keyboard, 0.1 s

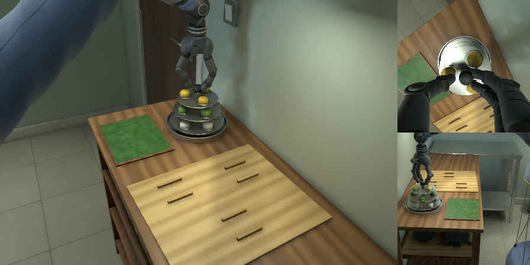R 7 528 1073, 1 100 1, 99 -1 -12, 34, tips 0 -29 176, 15 28 179, -15 28 178. Base. Camera 710, 2 57 82, 100 -3 0

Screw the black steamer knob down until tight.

> r1 s1 x6 thumb 0 5 0 index 0 -6 -1 middle 0 -5 0
